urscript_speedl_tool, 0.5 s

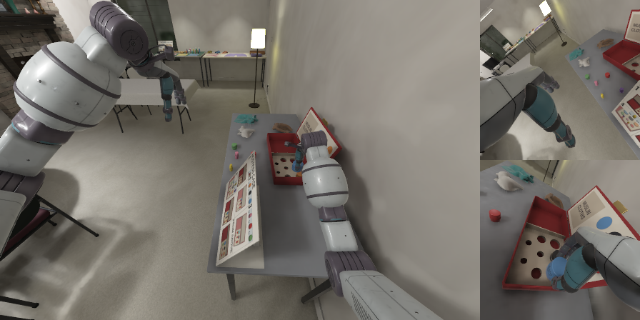R 318 597 648, 0 100 -1, 36 1 93, 49, tips 20 22 153, 30 91 155, 5 91 154. L -236 245 566, 0 100 0, -5 0 -100, 119, tips 21 13 152, 30 -130 154, 6 -130 154. Base. Head 3 41. Camera 741, 0 66 75, 100 0 0

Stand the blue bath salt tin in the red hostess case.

speedl(in_tool([0.008, 0.167, 0.008, 0.00, -0.01, 0.17]), a=5) # right
rq_move(182) # right
set_thumb([0.003, 0.000, 0.002]) # right
set_index([0.000, 0.000, 0.000]) # right
set_middle([0.000, 0.000, 0.000]) # right
speedl(in_tool([0.000, 0.000, 0.000, 0.00, 0.00, 0.00]), a=5) # left
rq_move(0) # left
set_thumb([0.000, 0.000, 0.000]) # left
set_index([0.000, 0.000, 0.000]) # left
set_middle([0.000, 0.000, 0.000]) # left
set_base([0.000, 0.000, 0.000])
set_head([0.00, 0.00])
